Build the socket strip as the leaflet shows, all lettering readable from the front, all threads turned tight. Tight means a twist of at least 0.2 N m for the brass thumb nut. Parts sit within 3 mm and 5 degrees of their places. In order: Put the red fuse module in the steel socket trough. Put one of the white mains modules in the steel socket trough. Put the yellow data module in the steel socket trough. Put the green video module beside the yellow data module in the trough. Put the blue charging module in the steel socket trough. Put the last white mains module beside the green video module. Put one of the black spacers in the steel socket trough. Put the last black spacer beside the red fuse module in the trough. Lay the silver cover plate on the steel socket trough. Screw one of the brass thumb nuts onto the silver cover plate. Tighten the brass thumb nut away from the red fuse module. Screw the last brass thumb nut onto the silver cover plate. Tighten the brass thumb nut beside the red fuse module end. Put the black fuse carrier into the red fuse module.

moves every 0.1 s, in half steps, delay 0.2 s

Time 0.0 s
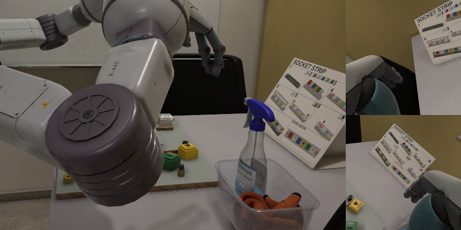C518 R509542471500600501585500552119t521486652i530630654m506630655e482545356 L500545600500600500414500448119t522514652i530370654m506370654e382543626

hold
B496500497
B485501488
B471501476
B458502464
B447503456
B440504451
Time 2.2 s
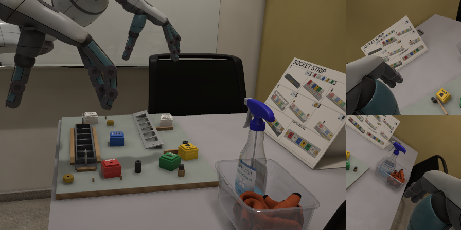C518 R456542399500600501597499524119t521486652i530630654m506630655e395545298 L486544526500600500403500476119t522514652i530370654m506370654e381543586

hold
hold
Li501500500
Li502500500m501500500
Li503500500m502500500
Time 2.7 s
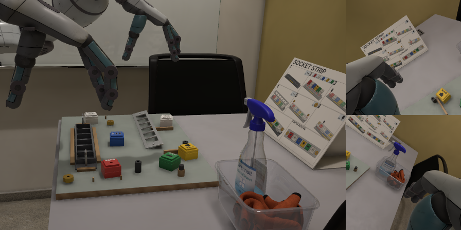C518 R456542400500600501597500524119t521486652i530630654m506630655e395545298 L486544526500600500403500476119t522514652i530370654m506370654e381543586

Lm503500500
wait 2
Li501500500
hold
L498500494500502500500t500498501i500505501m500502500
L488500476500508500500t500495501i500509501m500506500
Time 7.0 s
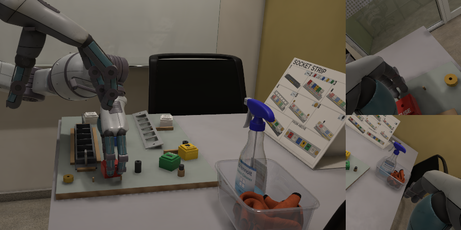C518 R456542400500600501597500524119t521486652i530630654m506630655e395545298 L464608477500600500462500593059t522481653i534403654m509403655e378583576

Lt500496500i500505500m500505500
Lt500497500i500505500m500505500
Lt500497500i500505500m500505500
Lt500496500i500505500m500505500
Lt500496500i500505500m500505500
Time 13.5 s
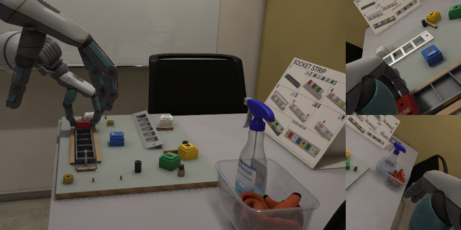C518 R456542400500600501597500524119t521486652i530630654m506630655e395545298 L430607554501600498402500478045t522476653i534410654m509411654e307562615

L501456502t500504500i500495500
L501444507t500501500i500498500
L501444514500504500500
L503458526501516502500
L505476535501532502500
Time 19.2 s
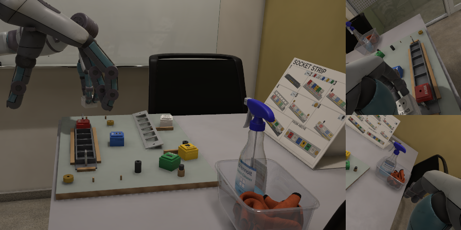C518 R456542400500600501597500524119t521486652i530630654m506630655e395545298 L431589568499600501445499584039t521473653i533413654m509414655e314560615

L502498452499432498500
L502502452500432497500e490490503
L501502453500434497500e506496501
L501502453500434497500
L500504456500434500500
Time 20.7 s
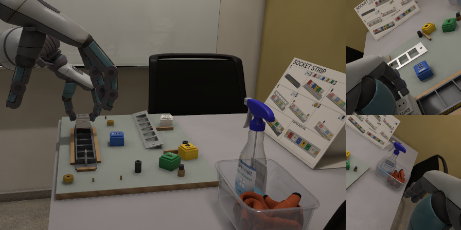C518 R456542400500600501597500524119t521486652i530630654m506630655e395545298 L432598542500600500403500476039t521473653i533413654m509414655e321567612

hold
L503502503500502500500
L504504505500504497500
L503508503
L500508500500502500500
L500510500
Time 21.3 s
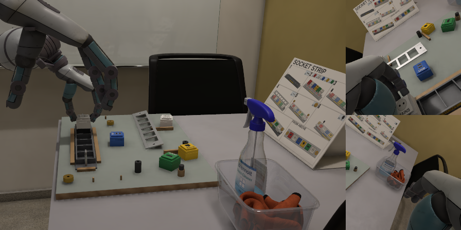C518 R456542400500600501597500524119t521486652i530630654m506630655e395545298 L433599542501600500403501478039t521473653i533413654m509414655e320567612

L500510500
L500510500e497496503
L500510500
L500510500
L500510500
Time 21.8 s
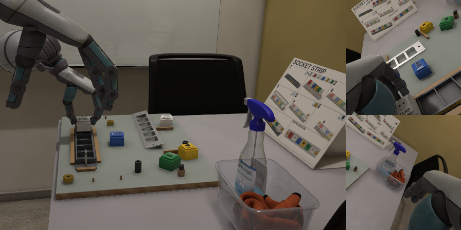C518 R456542400500600501597500524119t521486652i530630654m506630655e395545298 L433602542501600500402501478039t521473653i533413654m509414655e320567613

L500510500
L500510500
L500512500
L501512502
L501510502
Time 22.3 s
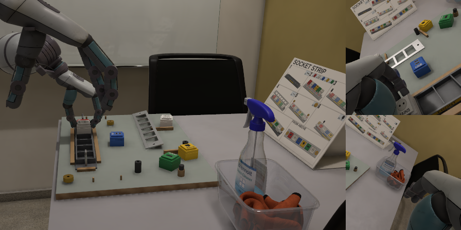C518 R456542399500600501597500524119t521486652i530630654m506630655e395545298 L433604542501600500402501478039t522473653i533414654m509414655e319568612

L500510500
L500512500
L500510500
L500500500
hold
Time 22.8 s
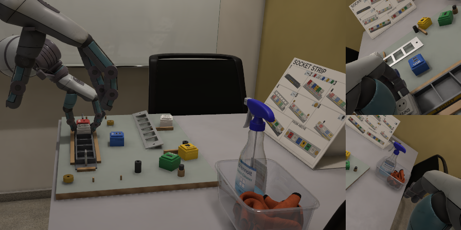C518 R456542399500600501597500524119t521486652i530630654m506630655e395545298 L433607542501600500402501478039t522473653i533414654m509414654e319568612

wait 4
L501502502t501485497i500507499m499507498
Lt500493499i500503500m500503499
Lt499500500i499500500m501500500
Lt500501500i500499500m500499500
Lm500499500
L500500500t500501500i500499500m500499500
L500498500t500501500i500498500m500498500
L500492500t500505500i500494500m500494500
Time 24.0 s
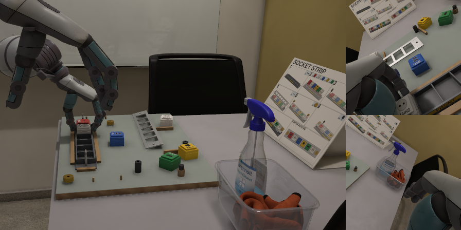C518 R456542400500600501597500524119t521486652i530630654m506630655e395545298 L433607542501600500402501478043t522476653i534412655m509412655e319568612

L500476500t500508500i500491500m500490500
L502458499t500506500i500492500
L509442495
L524438491
L553454480500498500500
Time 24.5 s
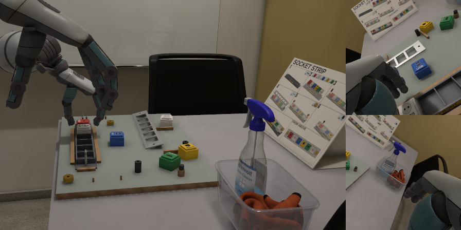C518 R456542400500600501597500524119t521486652i530630654m506630655e395545298 L433599542501600500402501478060t521483653i533403655m509402655e321567612

L580476469500496500500e597520468
L595494465500494500500e608520459
L598498465500492500500
L594500463500490500500
L595498465502490499500
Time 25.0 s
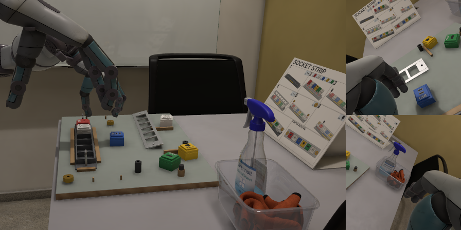C518 R456542400500600500597500524119t521486652i530630654m506630655e395545299 L451592535500600500403500475060t521483653i533402655m509402655e340570606

L595500465502490499500
L596500463500490497500e586502444
L596502463500490497500e580498443
L595502465500490497500e578496440
L595502465500490497500e575496437
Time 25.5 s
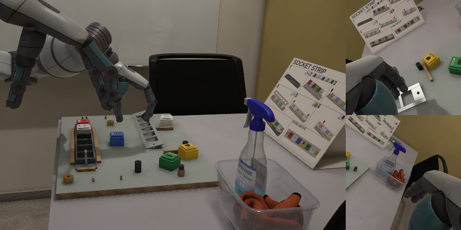C518 R456542400500600500597500524119t521486652i530630654m506630655e396545299 L479592525500600500406500465060t521483653i533402655m509402655e370573588

L595500465500490497500e573492434
L593500466500490497500e570490431
L592500467503490497500e564488430
L581502470503490497500e557486436
L570502475500492497500e547486444
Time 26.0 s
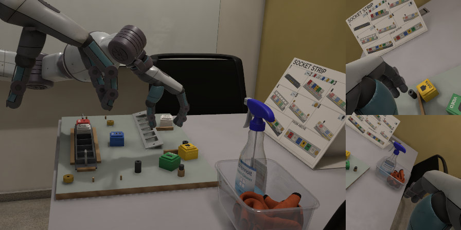C518 R456542400500600500597500524119t521486652i530630654m506630655e395545299 L501591516500600499409500458060t521483653i533402655m509402655e386571574

L553506480500494497500
L538510487500496497500
L521510494
hold
hold
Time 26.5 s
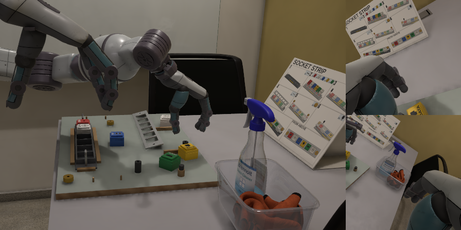C518 R456542399500600501597500524119t521486652i530630654m506630655e395545299 L516593510500600500412500453060t521483653i533402655m509402655e398568559

L500500503
hold
hold
L500514500
L498526501
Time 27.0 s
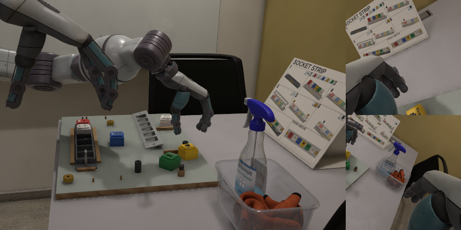C518 R456542400500600501597500524119t521486652i530630654m506630655e395545298 L517593510501600500412501453060t521483653i533402655m509402655e398568559

L500538503
L501540502
L501542502
L500542500e496514501
L501536502
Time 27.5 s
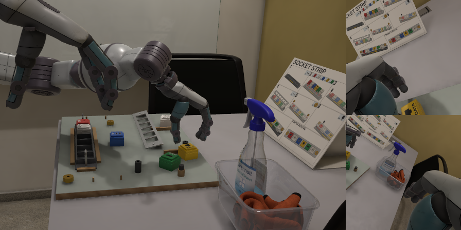C518 R456542400500600501597500524119t521486652i530630654m506630655e395545298 L517602511501600500412501453060t521483653i533402655m509402655e396573559

L501524502
L500512500
hold
L500500500
hold
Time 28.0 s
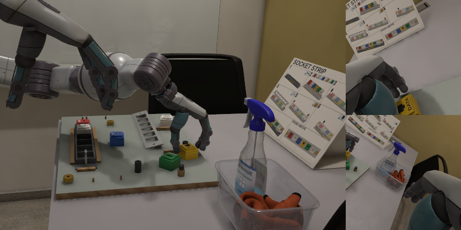C518 R456542400500600501597500524119t521486652i530630654m506630655e395545298 L517608511501600500412501453060t521483653i533402655m509402655e395575559

Lt500496500i500502500m500502500
Lt500493500i500505500m500505500
L499500498m500505500
Lt500495500i500505500m500505500
Lt500496500i500505500m500505500
Lt500496500i500505500m500505500
Lt500496500i500505500m500505500
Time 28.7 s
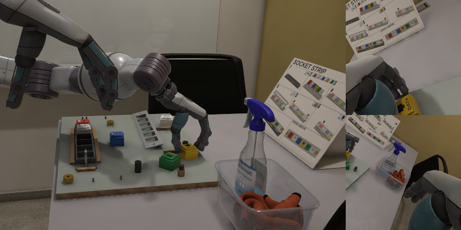C518 R456542400500600501597500524119t521486652i530630654m506630655e395545298 L517608511501600500412501453048t522476653i533408655m509408655e395575559

Lt500496500i500505500m500506500
Lt500497499i500501499m500502499
Lt500490498i500503499m499503498
Lt501484496i499506498m499506497
Lt501483497i499507499m499507498
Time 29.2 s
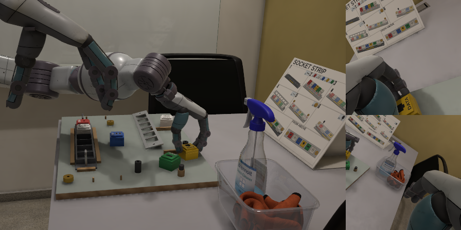C518 R456542400500600501597500524119t521486652i530630654m506630655e395545298 L517608511501600500412501453041t522474654i534412654m509413655e395575559

L500496500t501484497i499508499m500508498
L500478500
L499456498
L490434500
L476426502500502500500e499468518
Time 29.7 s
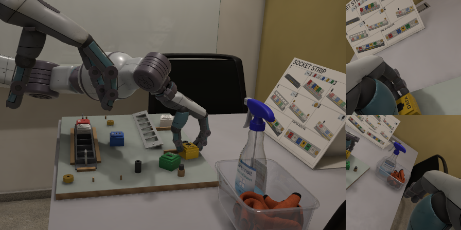C518 R456542400500600501597500524119t521486652i530630654m506630655e395545298 L517606511501600500412501453039t522472653i533412655m509412654e396574559

L453434505500512500500e481474541
L434452507501524502500
L421470510501544502500
L415484509500560503500
L412494512498568501500e422508581
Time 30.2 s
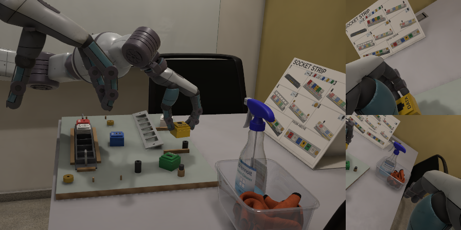C518 R456542399500600501597500524119t521486652i530630654m506630655e395545298 L508590512501600501408502460039t522472653i533412655m509412654e392569567

L411500510498570501500e421504577
L411500510498572501500
L409502509498574504500
L411500510498572504500
L412500509500572503500
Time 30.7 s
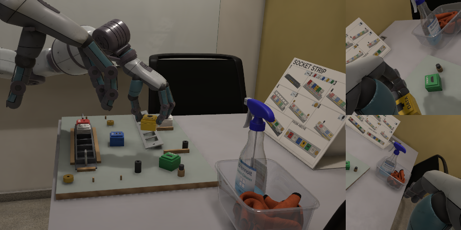C518 R456542400500600501597500524119t521486652i530630654m506630655e395545298 L482588514502600502403501526039t522472653i533412655m509412654e369571590

L412500509498572501500
L411502510497572503500
L412502512498572504500e462498523
L414502511500570503500e470496517
L415508509500558503500e469502515
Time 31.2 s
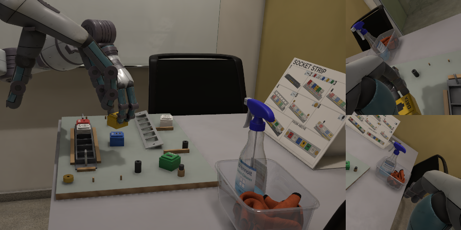C518 R456542400500600501597500524119t521486652i530630654m506630655e395545298 L458588517502600501440500580039t521472653i533412655m509412654e355571599

L421518507498544504500e464506516
L441538506499526506500
L465554505500512503500
L486558501
L496548501500500503500
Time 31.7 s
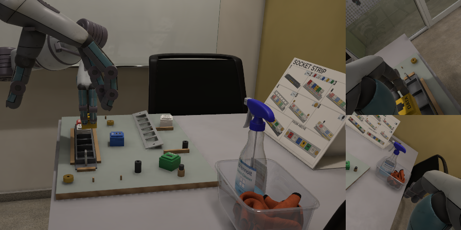C518 R456542400500600501597500524119t521486652i530630654m506630655e395545298 L439593519502600501476500597039t521472653i533412655m509412654e345574603

L500526500
L500508500
hold
hold
hold
L502502499498500501500
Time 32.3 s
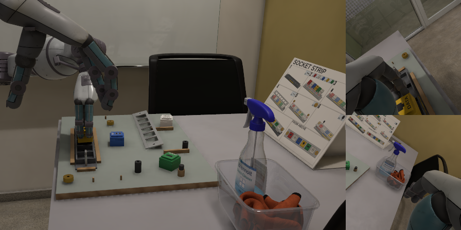C518 R456542400500600501597500524119t521486652i530630654m506630655e395545298 L438601519501600500477500597039t521472653i533412655m509412654e344576603

L500502497497500503500
L499502496497500503500
L500504497497502503500
L500508500
L500512500500500500500
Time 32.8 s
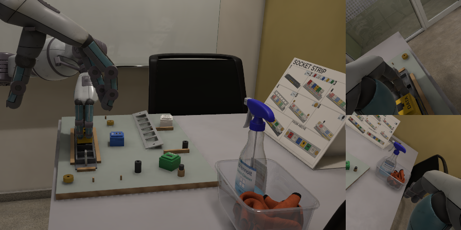C518 R456542400500600501597500524119t521486652i530630654m506630655e395545298 L438602519499600498477501597039t521472653i533412655m509412654e344577602

L500512500
L500512500
L500510500
L500512500
L500510500
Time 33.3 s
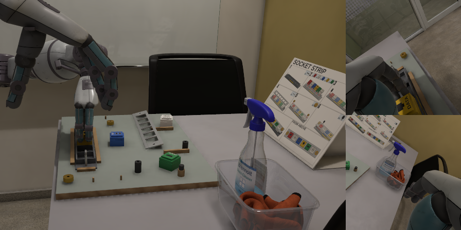C518 R456542400500600501597500524119t521486652i530630654m506630655e395545298 L438605519499600498477501597039t522472653i533412655m509413654e343578602

L500510500
L500510500
L500510500
hold
L500500500
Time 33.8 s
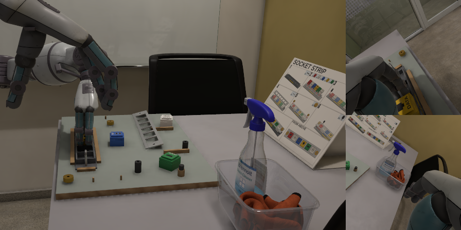C518 R456542400500600501597500524119t521486652i530630654m506630655e395545298 L438607519499600498477501597039t522472653i533412655m509413654e343579602

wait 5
L502502499t501492499i500504499m500504499
Lt499500500i500501500m500501500
L500502500t500501500i500499500m500499500
hold
Lt500500499i500498500m500499500
L500500500t500501500m500498500
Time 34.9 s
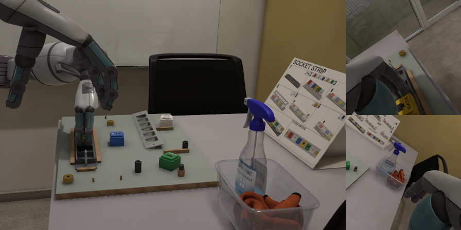C518 R456542399500600501597500524119t521486652i530630654m506630655e395545298 L438607518499600498477501597042t521474653i534411655m509412655e343579602

L500496500t500504500i500495500m500494500
L500490500t500509500i500492500m500491500
L500474500
L502458499t500505500
L512442496t500501500i500498500
L527438489500502500500
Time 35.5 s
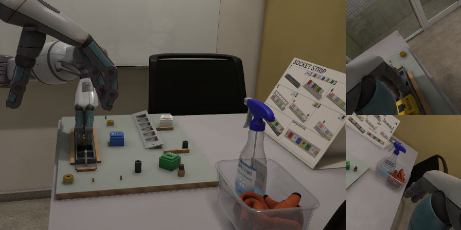C518 R456542400500600501597500524119t521486652i530630654m506630655e395545298 L438605519499600498477501597058t521481653i534404655m509403655e343578602

L556454478500508500500
L582476465500518500500
L595492459500528500500e611492434
L597498458502534499500
L595500459503538497500
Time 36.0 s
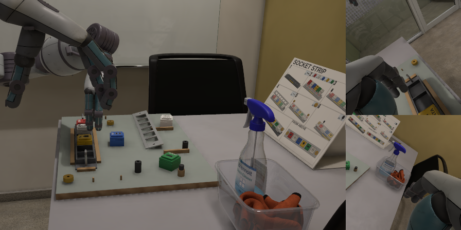C518 R456542400500600500597499524119t521486652i530630654m506630655e395545299 L449592514499600498484502599060t521482653i534402655m509402655e359576595

L595500459503538497500
L595498459502538499500
L595500459500540497500
L595502459502540496500e594448391
L594502460502538496500
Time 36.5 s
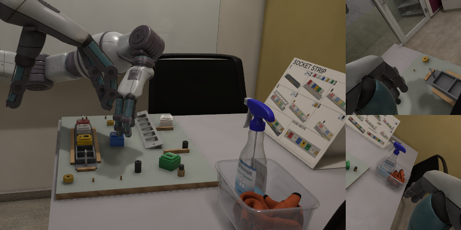C518 R456542400500600500597500524119t521486652i530630654m506630655e396545299 L477592502498600499521502598060t521482653i534402655m509402655e393569566

L585500465502536496500e578430383
L570502469503534497500e565426386
L555502479505526496500e547434403
L540508486502516496500
L523506494502508496500
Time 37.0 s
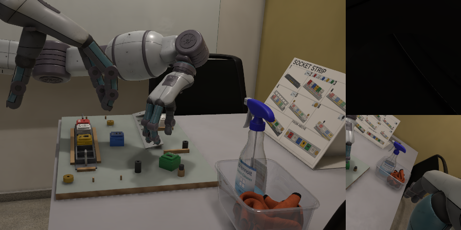C518 R456542399500600500597500524119t521486652i530630654m506630655e396545299 L499592492499600499553502585060t521482653i534402655m509402655e412551535

L507504499
hold
hold
hold
Le501488504
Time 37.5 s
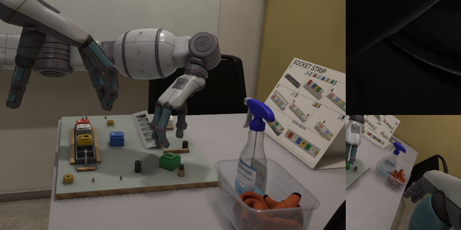C518 R456542400500600501597500524119t521486652i530630654m506630655e395545299 L503593491500600500557500582060t521482653i534402655m509402655e414549530

Le502476509
Le500474510
Le502472509
Le501470507
Le501472504
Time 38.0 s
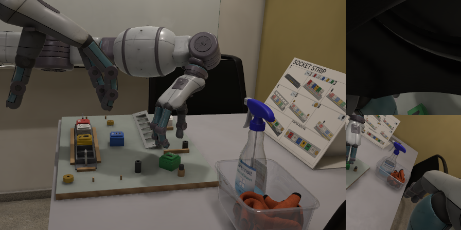C518 R456542399500600501597500524119t521486652i530630654m506630655e395545298 L503593491500600500557499582060t521482653i534402655m509402655e414545531

Le501474502
Le500474503
Le501476502
hold
hold
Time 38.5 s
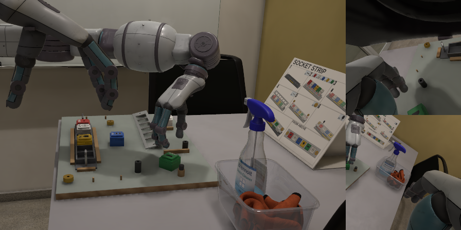C518 R456542400500600501597500524119t521486652i530630654m506630655e395545298 L503593491501600500557499582060t521482653i534402655m509402655e414537532

hold
L500512500
L498526501
L500536503
L500540503501500502500
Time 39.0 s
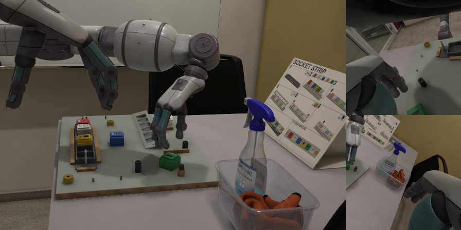C518 R456542399500600501597500524119t521486652i530630654m506630655e395545298 L503596491501600500557499582060t521482653i534402655m509402655e414538533

L498542501e501516494
L498540501e500514497
L498532501e500514500
L498526501e500514500
L500516500
